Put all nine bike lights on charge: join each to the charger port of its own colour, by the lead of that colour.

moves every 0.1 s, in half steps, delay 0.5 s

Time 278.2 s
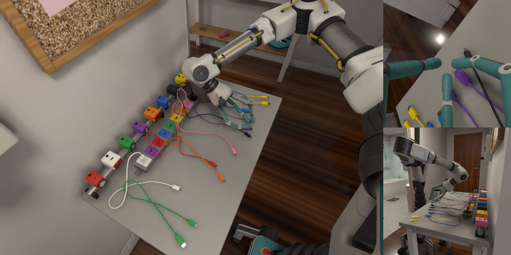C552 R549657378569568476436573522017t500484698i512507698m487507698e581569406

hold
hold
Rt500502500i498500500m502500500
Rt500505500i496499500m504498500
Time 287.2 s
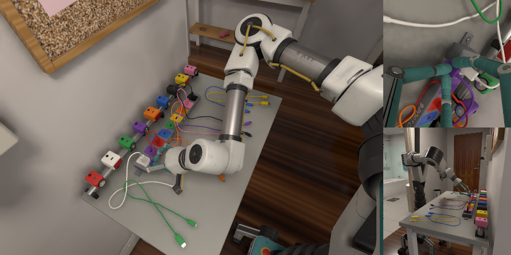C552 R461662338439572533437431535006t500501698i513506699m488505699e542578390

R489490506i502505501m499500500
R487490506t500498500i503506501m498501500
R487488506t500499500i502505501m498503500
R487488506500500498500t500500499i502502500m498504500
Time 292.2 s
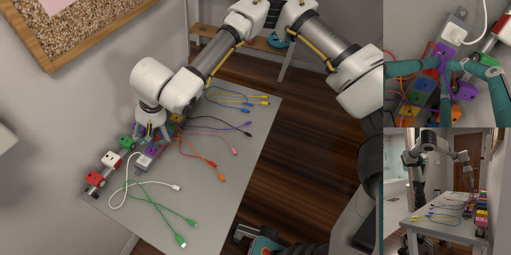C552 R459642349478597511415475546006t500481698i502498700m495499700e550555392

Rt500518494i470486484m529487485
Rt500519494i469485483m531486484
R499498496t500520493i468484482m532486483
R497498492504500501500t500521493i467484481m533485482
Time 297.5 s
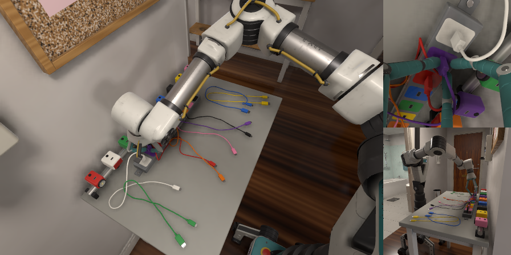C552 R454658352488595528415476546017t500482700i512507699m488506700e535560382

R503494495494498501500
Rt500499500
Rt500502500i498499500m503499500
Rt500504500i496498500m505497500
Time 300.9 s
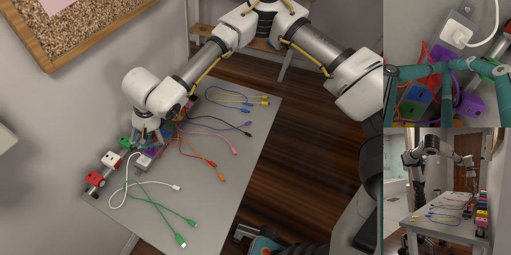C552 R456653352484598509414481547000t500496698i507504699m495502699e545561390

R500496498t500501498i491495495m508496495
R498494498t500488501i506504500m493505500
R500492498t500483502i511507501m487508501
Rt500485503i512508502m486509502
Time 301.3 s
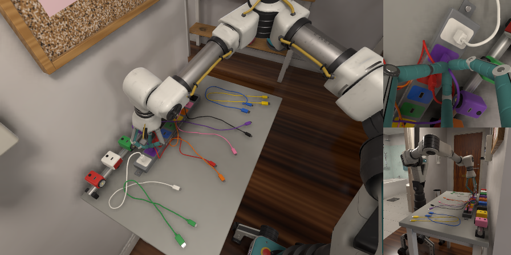C552 R457653352483598509414481547000t500496698i507504699m495503699e545561390

R502490498t500494501i507504501m492505501
R502486498i502501500m498501500
R501480496
R505466495i499500500
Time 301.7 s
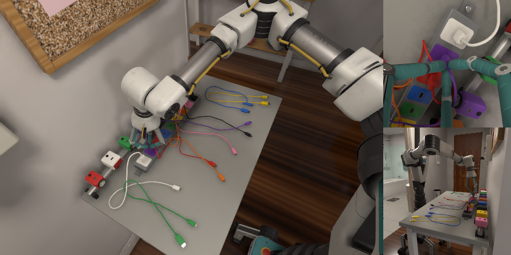C552 R456653352485598509414482547009t500488698i510505698m492505698e545561390

R507454495e510476501
R518440497e519468503
R531432504e532464512
R553430517500500498500
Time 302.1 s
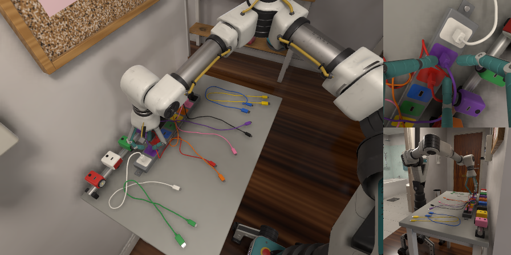C552 R456652352484598509414482547031t500478700i519511699m481511700e545560390

R575432529497500494500
R589442540492500487500
R596452547489500479500
R596464549486500474500
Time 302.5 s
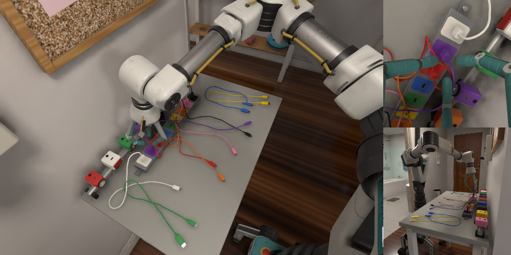C552 R459642352484598509414482547030t500478700i518511699m481511699e549555391

R596472551486500472500e562496521
R594478551484500470500
R597484553483500468500
R597490553483500468500
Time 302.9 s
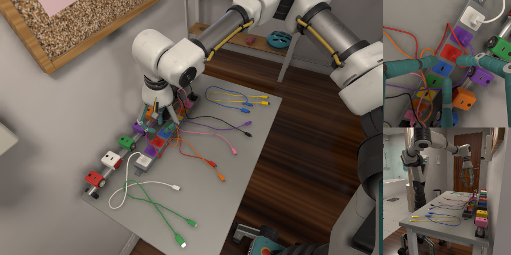C552 R471633357488599506413486547030t500478700i518511699m481511699e558552395

R597494553485500468500
R597500553485500470500e544514514
R597504553485500470500
R597510553484500470500
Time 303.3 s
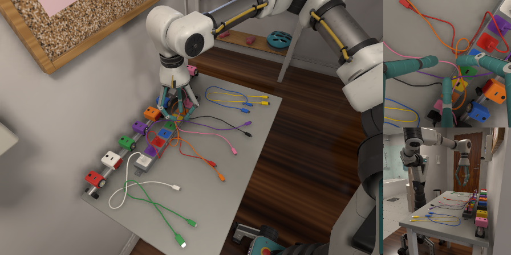C552 R488629366504600497412505548030t500478700i518511699m481511699e570551399

R597516553483500468500
R596522551483498468500
R594528551483498468500
R594536549485498470500e525526508
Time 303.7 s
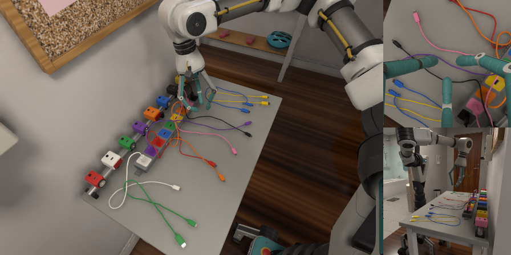C552 R506628375522597488415525546030t500478700i518511699m481511699e579553402

R592544547485500470500e522528509
R585552544485500470500
R580560539485500470500
R567568531486500474500
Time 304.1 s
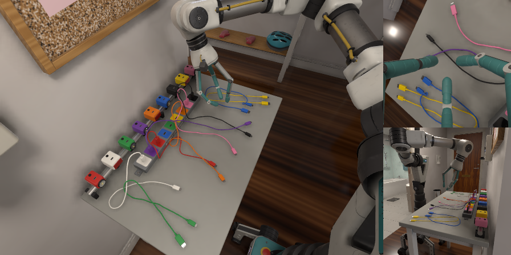C552 R523631384539590479421544542030t500478700i518511699m481511699e586557405

R554568522489498479500
R536560513494498485500
R523548507497498490500
R512530500
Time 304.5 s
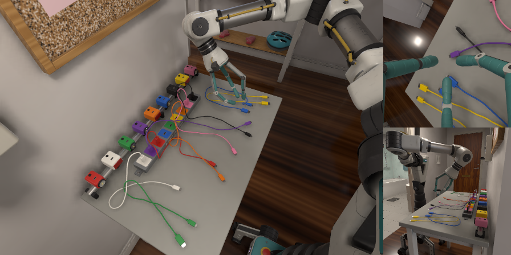C552 R539638392554579471431562537030t500478700i518511699m481511699e590562406

R506514499500500498500
hold
hold
hold
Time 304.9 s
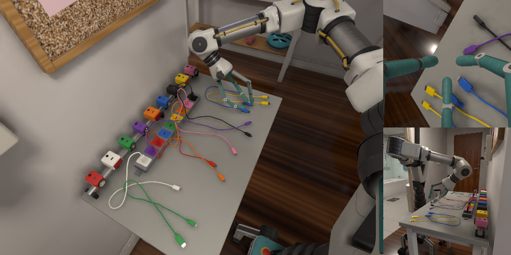C552 R549649396563569466439572533030t500478700i518511699m481511699e590569407

R501502504t500502499i498499499m502499499
R502508512t500506498i493495498m507496498
R503520524t500501500i499499500m501500500
R504528530t500504500i495497499m505497499
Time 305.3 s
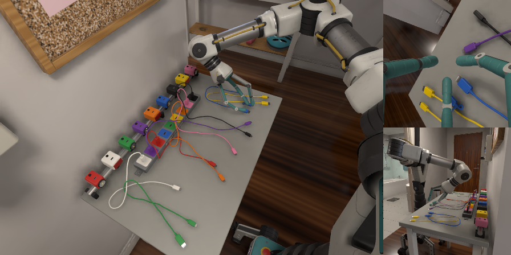C552 R550652397565568466440573532030t500478700i518511699m481511699e589571407

R504538530t500498501i503502501m498501501
R501542524e482518499
R500544514t500498501e482518499
R501540506e484516498
R502530502e486512498
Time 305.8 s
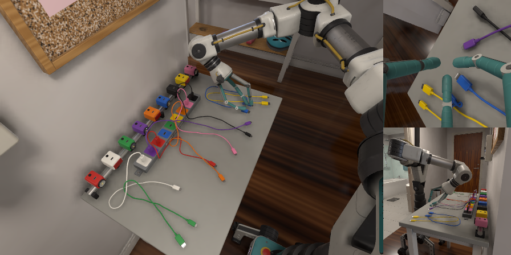C552 R550654399565568466440573532021t500482698i514508698m485508698e588571407

R502520498
hold
hold
hold
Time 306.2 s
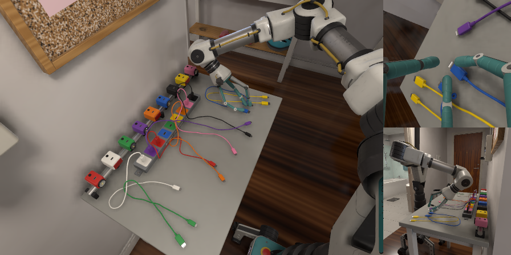C552 R550661404565568465440573532025t500481699i517510699m484509699e585574407

Rt500503500i499501501m502501501
R502500498t500506500i497500501m504500501
Rt500506500i496499501m504499501
Rt500506500i496499500m505499500
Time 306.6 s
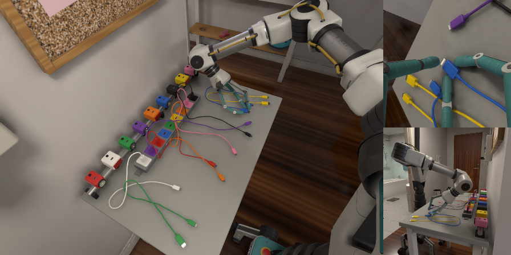C552 R550665404565568466440573532025t500481700i516509699m483508699e584575407

Rt500506500i500502500m501501500
Rt500506500i500502500
Rt500506500
Rt500506500
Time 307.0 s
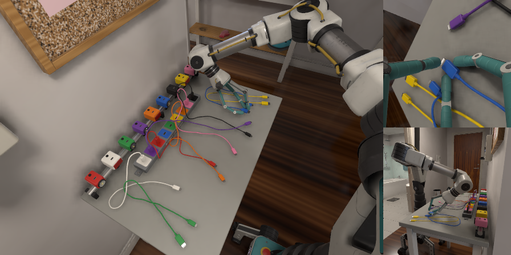C552 R550666404565568466440573532020t500484700i515507699m485507699e584575407

Rt500506500
Rt500503498i496500499m504499499
Rt500507496i490496497m510496497
hold
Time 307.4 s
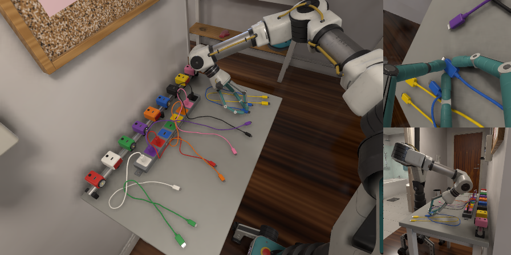C552 R550666404565568466440573532012t500493700i514506699m487506699e584576407

Rt500507497i489495496m511495496
Rt500508497i488495496m513494495
Rt500508497i486494495m514494495
R500500498t500509497i485494495m515493495
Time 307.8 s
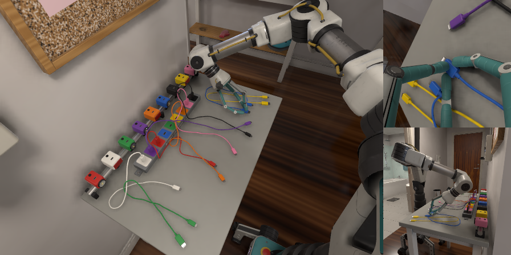C552 R550666404565568466440573532010t500497700i514507699m487506700e584576407

Rt500510496i484493494m516493494
hold
hold
hold
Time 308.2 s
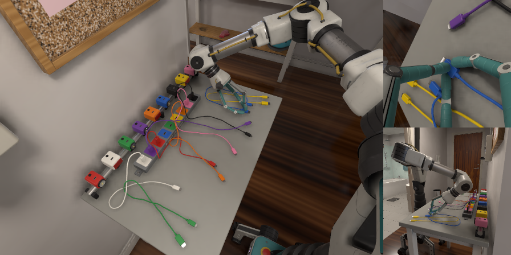C552 R550666404565568466440573532006t500499698i513506699m488505699e584576407

R499494496
R499488496
R499478496503500504500
R502466498503500506500t500508497i483494494m517493493
R501452496506500511500
R501442496508500515500
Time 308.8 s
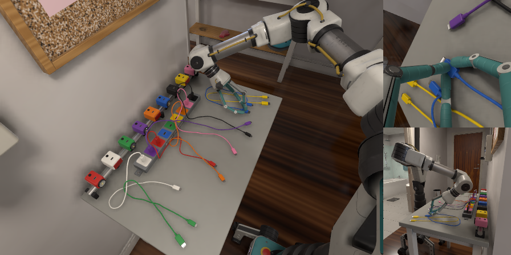C552 R550666404565568466440573532006t500499698i513505699m488505699e584576407

R499434494513500522500
R497428492516502526500
R493424491517502532500
R487422492519500536500m518494493
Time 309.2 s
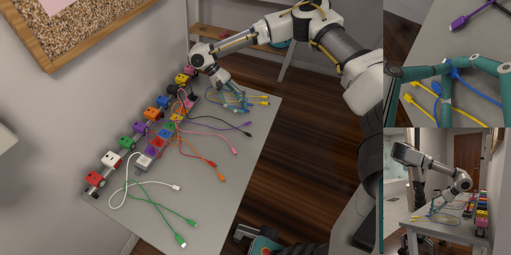C552 R550663404564569466439572533005t500500698i513505699m488505699e586574407

R480422491520500538500
R474424488520500538500t500506498i482493493
R468430487520500538500e555490490
R460438486522500537500
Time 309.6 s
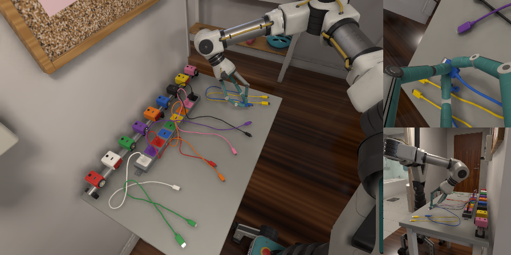C552 R549654404555578471431562537005t500500698i513506699m488505699e596570408

R449448485522500537500
R443458486520500538500
R437472487520500538500
R435486487520502538500
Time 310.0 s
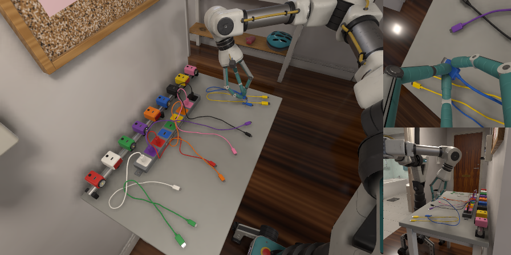C552 R545642404536591481420541543006t500501698i513506699m488506699e610568407

R435500487522502539500i482494493m518494493
R434512489522500539500
R436522491522500539500
R438530493520500540500
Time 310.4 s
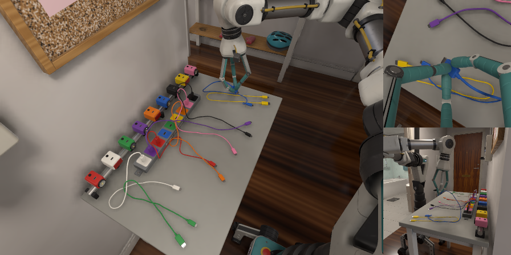C552 R535633402515599493413517547005t500500698i513506699m488505699e616567406

R439536495520500538500
R441540496520500538500
R447540500519500534500
R458536500517500532500
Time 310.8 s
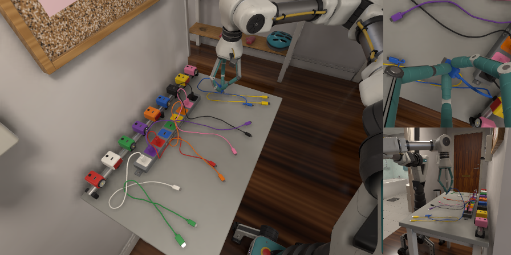C552 R523633401492600505413491548006t500500698i513506699m488506699e619569405

R470528500514500526500
R478522499511500521500
R488512498508500513500t500505499i481495493m519495493
hold
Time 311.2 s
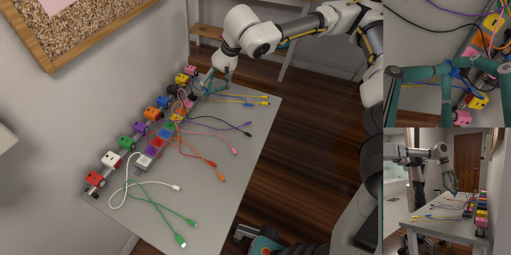C552 R510639402471594516417467545006t500500698i513506699m488506699e622573405

hold
R502498498500498502500
hold
hold
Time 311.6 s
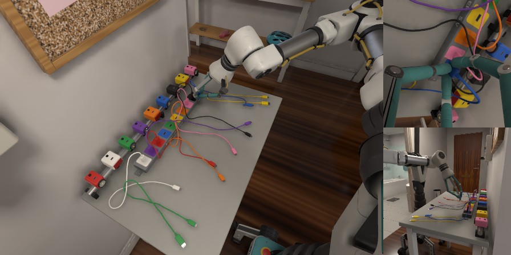C552 R503644403456587524424450542005t500500698i513506699m488506699e624576404

hold
R497512496502500502500
R496530499505502505500
R492552501508502515500
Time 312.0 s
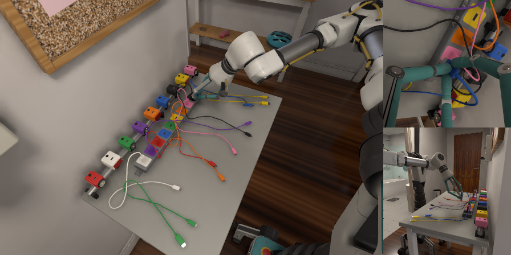C552 R502645403454585525426447541006t500500698i513506699m488506699e625577404

R492562503513500522500
R494564503514500526500
R494560501514498524500
R494548499509498517500
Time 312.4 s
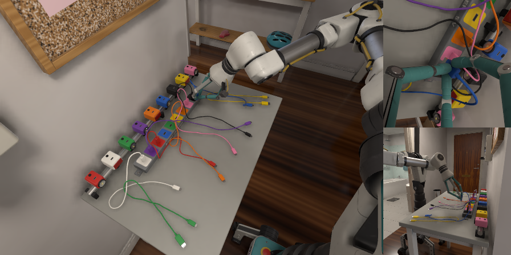C552 R502645403453585525426447540006t500500698i513506699m488506699e625577404

R492536499505498509500
R492520501
R490510501
hold
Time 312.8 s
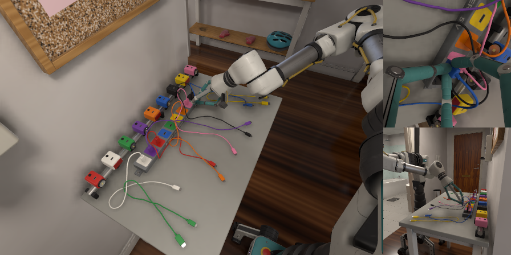C552 R500655404445578531432437537006t500501698i513506699m488506699e627581404

R496498501
hold
hold
R494494503t500502499i490497497m510498497
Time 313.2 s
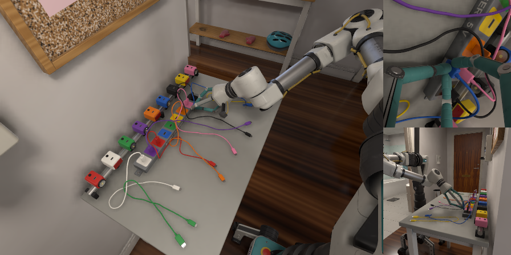C552 R498662405439572533437431534006t500500698i513506699m488506699e626583404

R490490503t500500501i500500501m500500501
R488488504t500499500i501501500m499501500
R486486504t500500499i501502500m499501500
R487486506500500498500t500500499i501502499m499502499
R485486506497500496500t500501499i502502500m498502500
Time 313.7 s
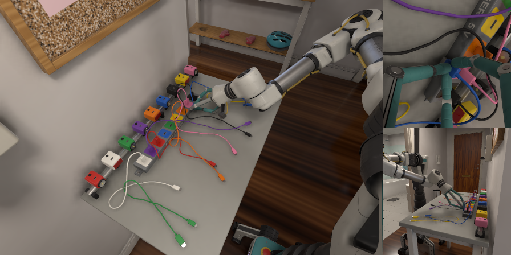C552 R498662405439572533437431534006t500500698i513506699m488506699e626583404

R483486509494502487500t500493499i505503500m495504500
R479486509489502479500t500491499i504503500m497503500
R477488509486500474500t500492499i501501500m499501500
R481490507486500472500t500496500i498500500m502499500
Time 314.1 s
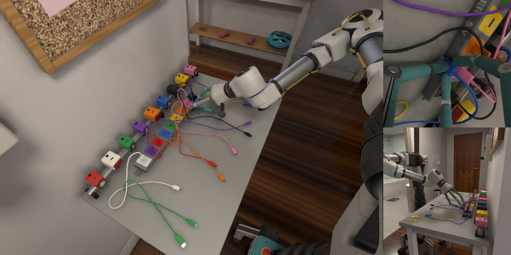C552 R497662405439572533437431534011t500495699i515507700m486506700e625583404

R488492504489500479500i497499500m503499500
R492494501494500489500t500502500i496498500m503499500
hold
Rt500499500m502499500
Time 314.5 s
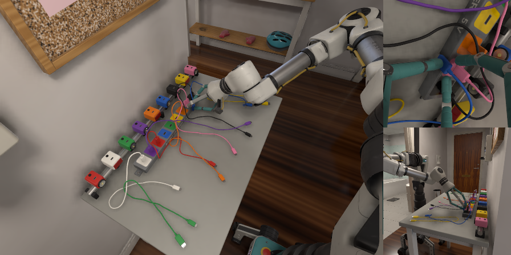C552 R495660406444577531433436537026t500484699i519510699m482510700e621582405

Ri496498500m504497500
Rm504497500
Ri496498500m505497500
Rt500500501i496498500m505498500
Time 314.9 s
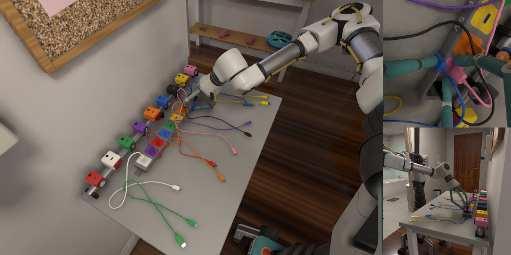C552 R494660407454585525425448541026t500478699i516509699m485509700e615579406

Rt500500501i496498500m505498500
Rt500501500i496498500m505497500
Rt500501499i496498500m504497500
Ri496498500m503498500
